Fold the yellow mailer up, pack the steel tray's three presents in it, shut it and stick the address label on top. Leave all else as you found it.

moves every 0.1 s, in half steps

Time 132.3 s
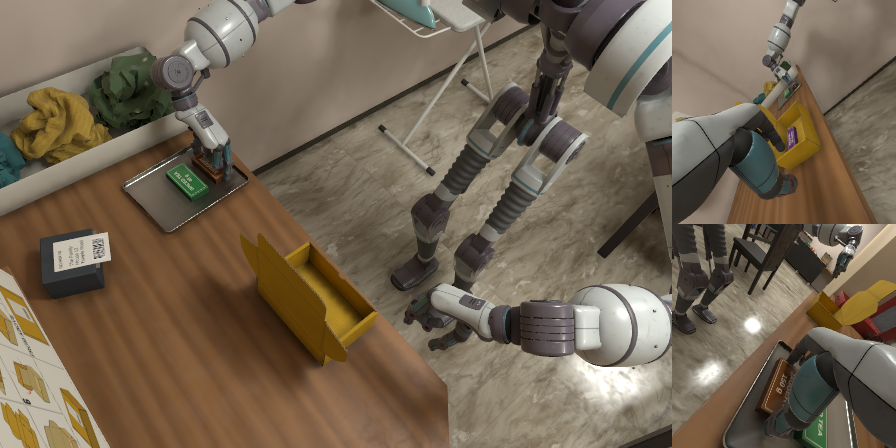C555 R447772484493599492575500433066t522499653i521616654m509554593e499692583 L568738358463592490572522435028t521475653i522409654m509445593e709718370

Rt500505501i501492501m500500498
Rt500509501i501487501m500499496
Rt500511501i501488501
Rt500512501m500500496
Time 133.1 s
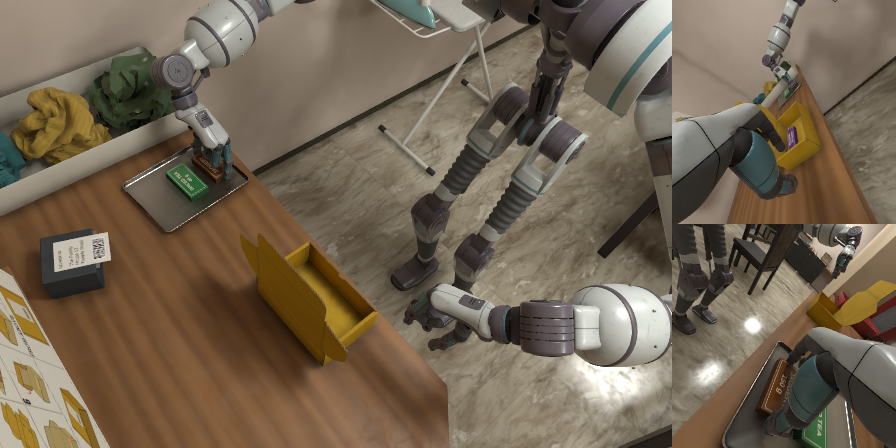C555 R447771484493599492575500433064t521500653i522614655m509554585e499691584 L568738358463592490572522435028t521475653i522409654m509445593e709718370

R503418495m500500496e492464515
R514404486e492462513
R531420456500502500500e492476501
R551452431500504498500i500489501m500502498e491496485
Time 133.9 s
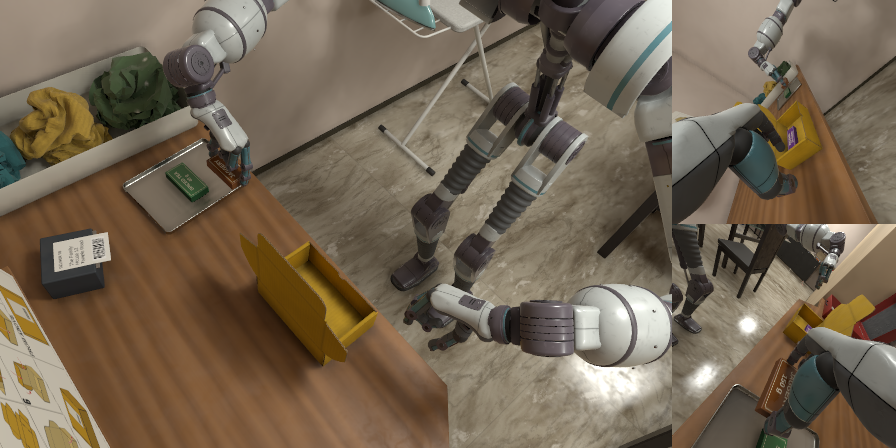C555 R464749461492599493572501430065t521500653i521614655m509556579e496688579 L568738358463593490572522435028t521475653i522409654m509445593e709718370

R568494410498506498500e490518455
R566494410498506500500e490516451
R566494410498504500500e491518445
R566494410498504500500e494520440
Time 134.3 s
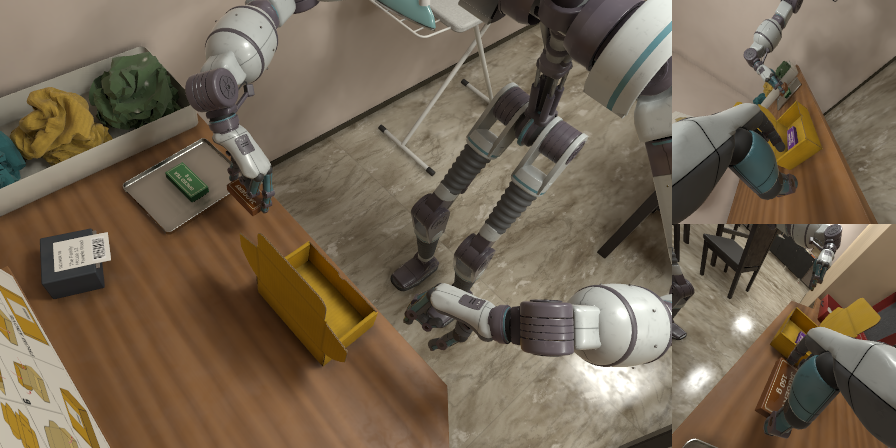C555 R478748442493599493569500428065t522500653i521614655m509556579e494692569 L568738358463593490572522435028t521475653i522409654m509445593e709718369

R566494410498504500500e494520438
R568494412500504500500e495520434
R571498415e497520434
R575498416498502500500e501518433
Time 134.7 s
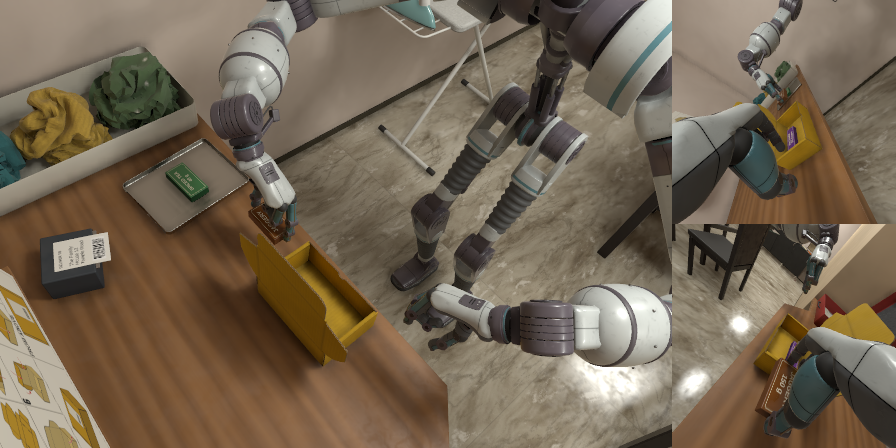C555 R493747423492599494567501426065t521500653i521614655m509556579e493696554 L568738358463593490572522435028t521475653i522409654m509445593e709718369

R578502418e503520433
R578502420e506520428
R578504420e508520426
R578502420e510518423
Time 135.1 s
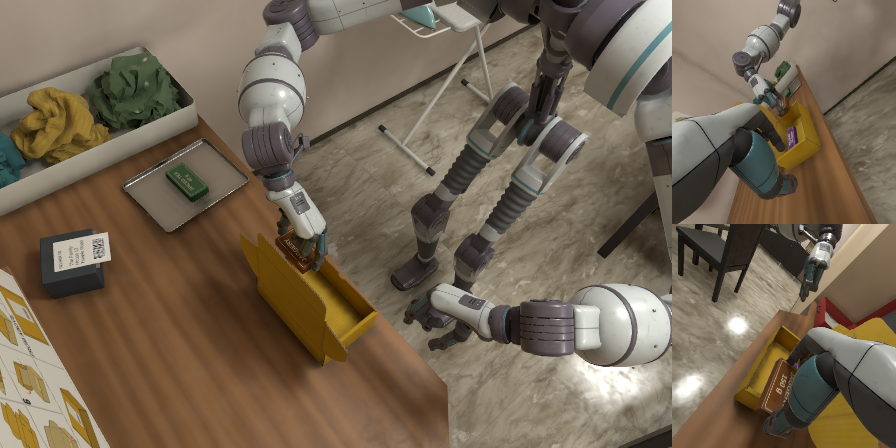C555 R509747406492599493567500425065t521500653i521614655m509556579e494700538 L568737358463592490572522435028t521475653i522409654m509445593e709718369

R578504420e513518421
R571502425e516514424
R545500454
R518500485
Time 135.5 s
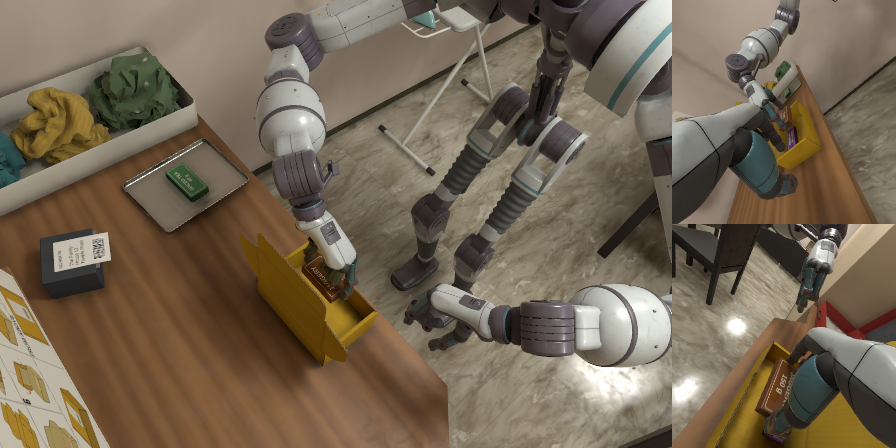C555 R523748391492599493567500425065t522500653i521614655m509556579e497703523 L568738358463592490572522435028t521475653i522409654m509445593e709718370

hold
hold
R498500502
hold
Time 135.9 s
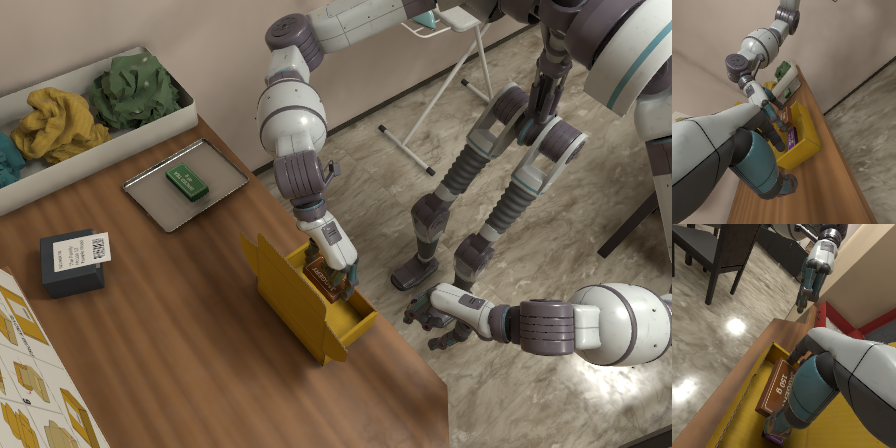C555 R523748391492599493567500425065t522500653i521614655m509556579e497703523 L568738358463592490572522435028t521475653i522409654m509445593e709718370

R500518500
R498546502
R499570504
R498574502
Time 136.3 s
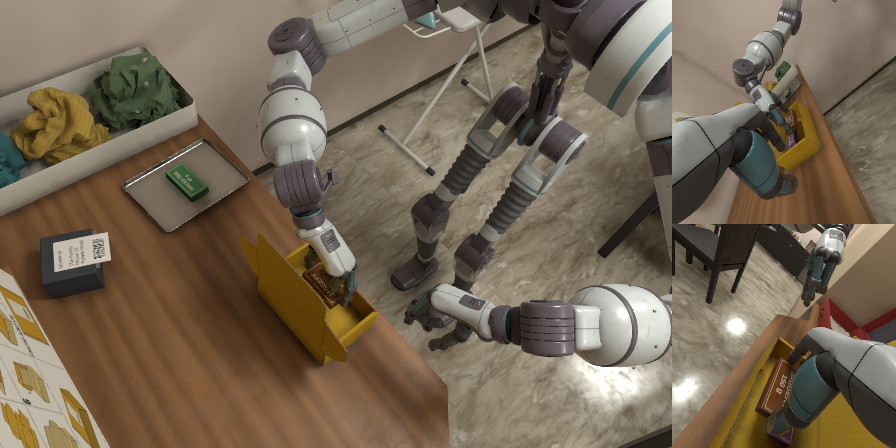C555 R523757391492599493567500425065t521500653i521614655m509556579e499707524 L568738358463592490572522435028t521475653i522409654m509445593e709718370

R500568502
R500554500
R500540500e506510501
R500528500
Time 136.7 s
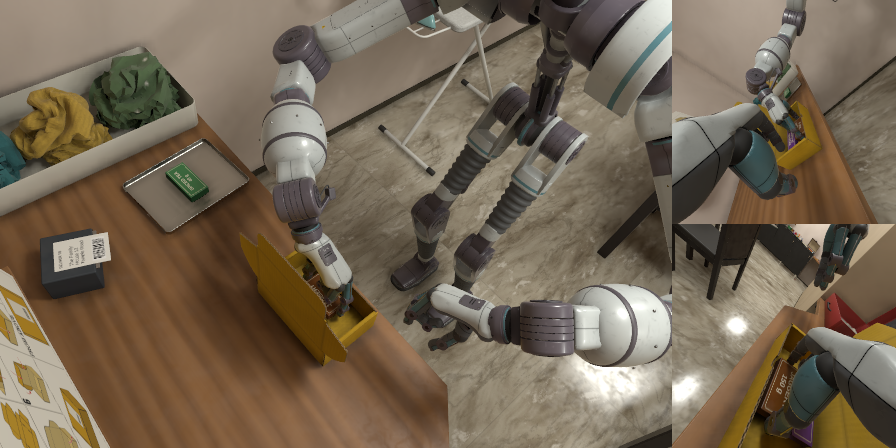C555 R523769391492599493567500425065t522500653i521614655m509556579e501712525 L568738358463592490572522435028t521475653i522409654m509445593e709718370

R500518502
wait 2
R500502500
hold
R500502500t500506501i500494501
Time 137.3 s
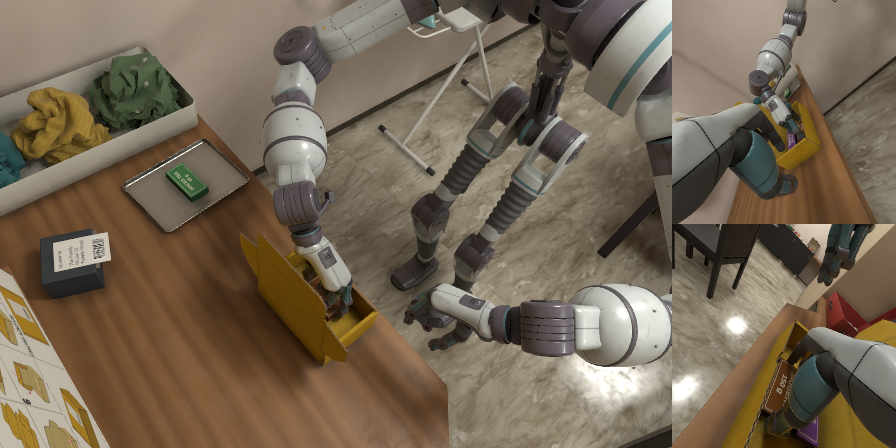C555 R523771392492599493567500425066t521499653i521616655m509556579e502712525 L568738358463592490572522435028t521475653i522409654m509445593e709718370

Rt500501500i500500501
Rt500499500i500501500
hold
Rt500499500i500500499
Rt500499500i500501500
Rt500495500i500505500m500500501
Rt500493500i500508500m500499506
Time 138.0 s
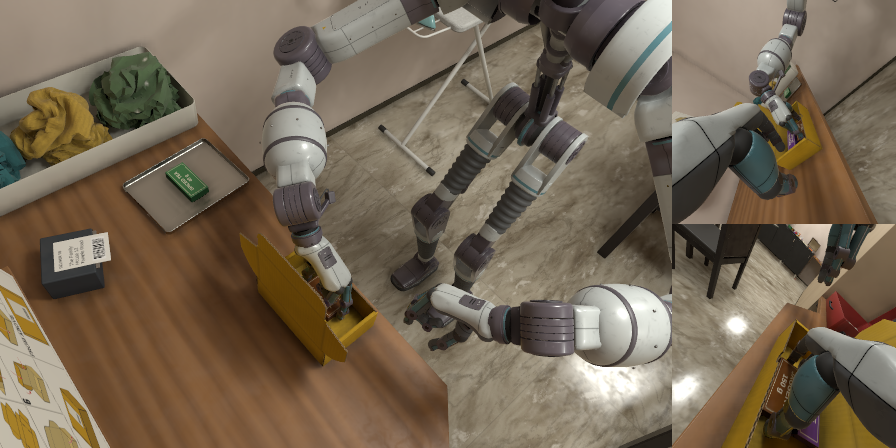C555 R523772392492599493567500425071t521496653i521619654m509556579e502712525 L568738358463592490572522435028t521475653i522409654m509445593e709718370

Rt501491499i501510499m500498509
Ri501507499m500499509
Rt500497499m500500507
Rm500501505
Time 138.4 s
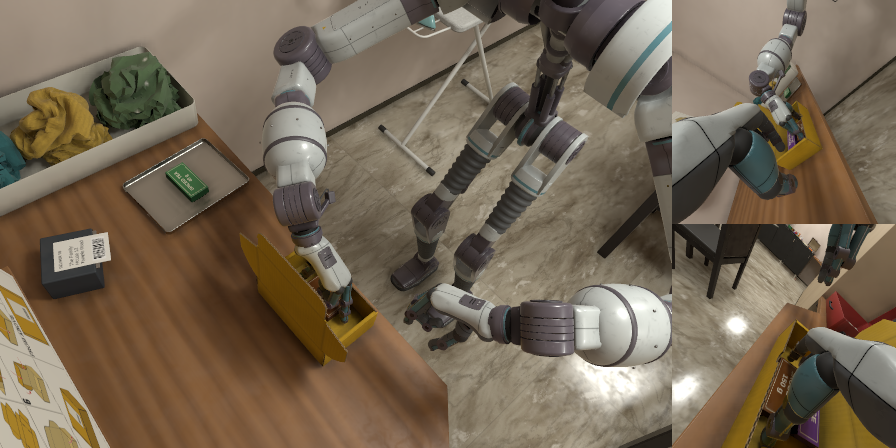C555 R523772392492599493567500425084t522487652i522628653m509554590e502712525 L568738358463592490572522435028t521475653i522409654m509445593e709718370

hold
hold
R500488500
R500464500
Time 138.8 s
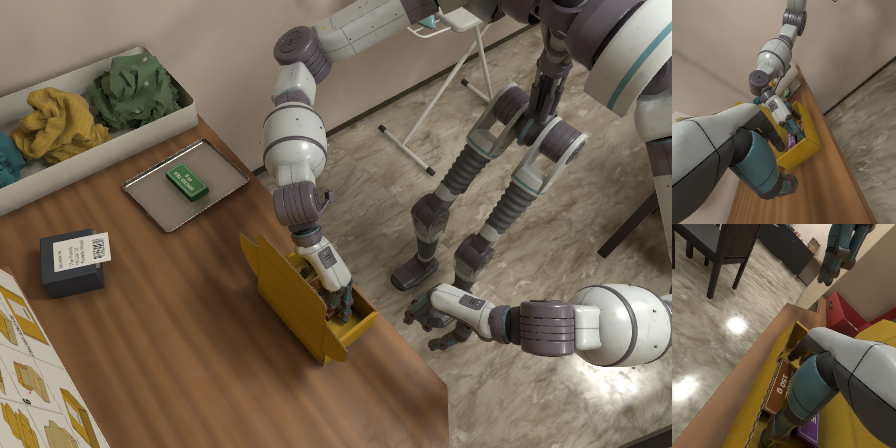C555 R523771392492599493567500425085t521486652i522629653m509555592e502712525 L568738358463592490572522435028t521475653i522409654m509445593e709718370

R500430500
R500404500
R486404514
R460428541e474460539
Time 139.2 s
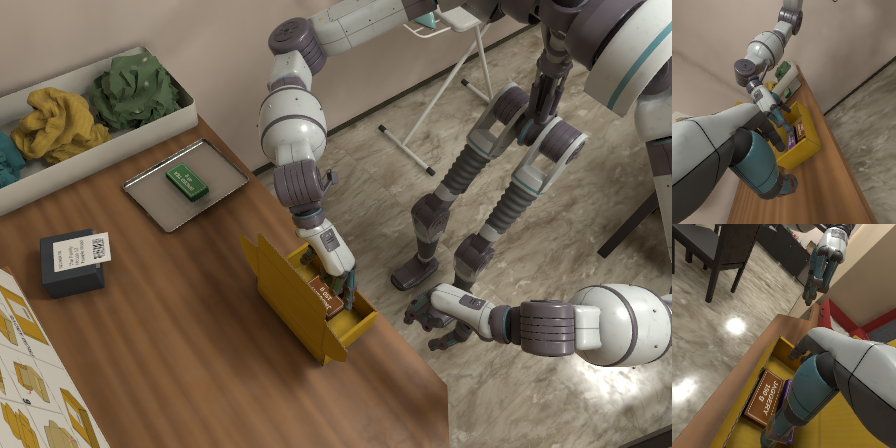C555 R522753393492599492567500425085t521486652i522629653m509555592e498706526 L568738358463592490572522435028t521475653i522409654m509445593e709718370

R436458565e476466563
R424480580e483476578
R419494584e487482581
R417496585e491480579
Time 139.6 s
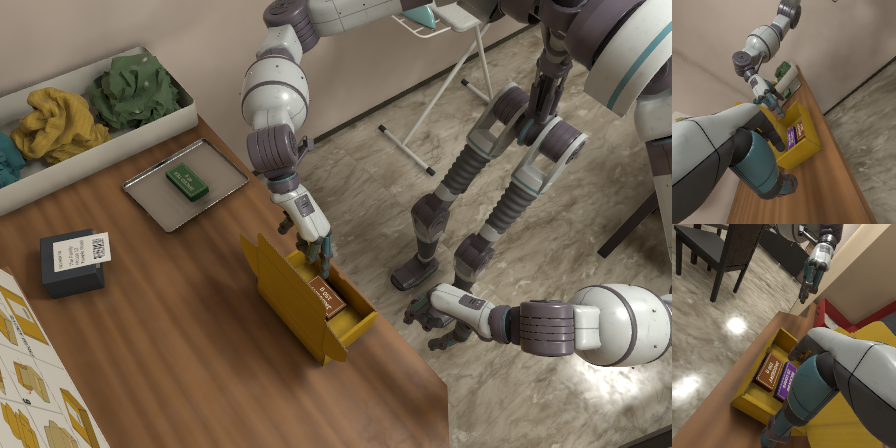C555 R507747408492599492567500425085t521486652i522629653m509555592e494700541 L568738358463592490572522435028t521475653i522409654m509445593e709718370

R419498584e494478576
R418496583e498478571
R418500581e499480565
R417504575500498500500e501482555
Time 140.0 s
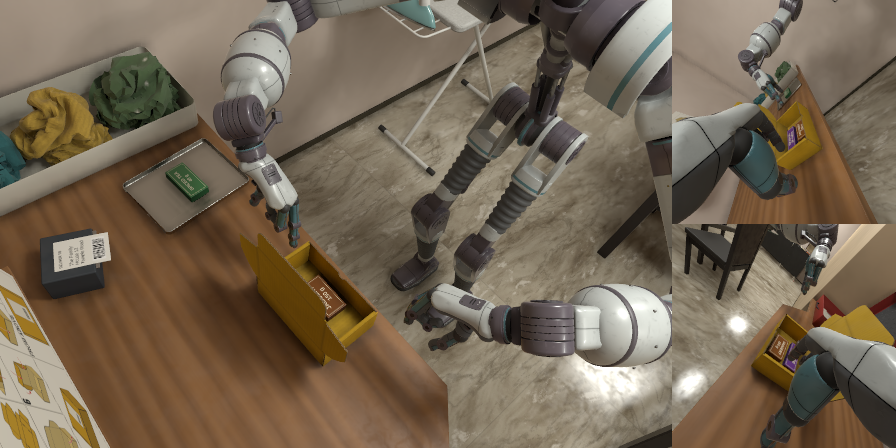C555 R490747426492599492567499425085t521486652i522629653m509555592e493695557 L568738358463592490572522435028t521475653i522409654m509445593e709718370

R418508568e502484546
R418508566498498502500
R418510566499498504500
R416508567
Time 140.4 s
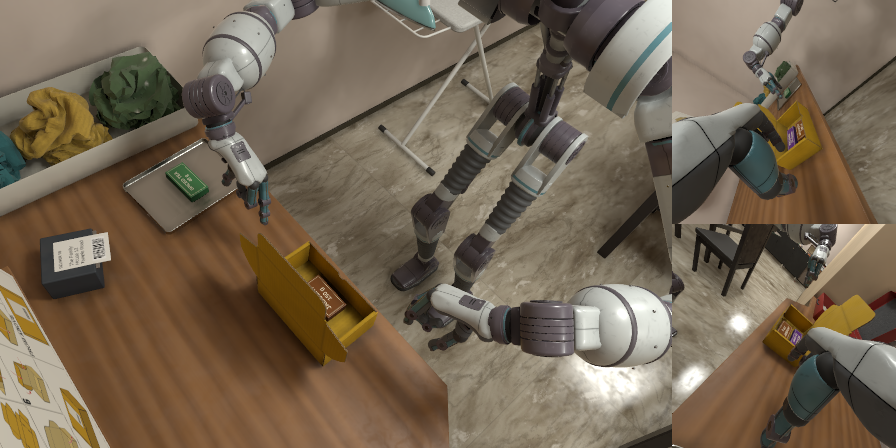C555 R472749441491599490568499427085t521486652i522629653m509555592e494693567 L568738358463592490572522435028t521475653i522409654m509445593e709718370

R418508566500498502500
R418512568498496502500e502486524
R418510566e499484520
R416508567499498504500e499486516
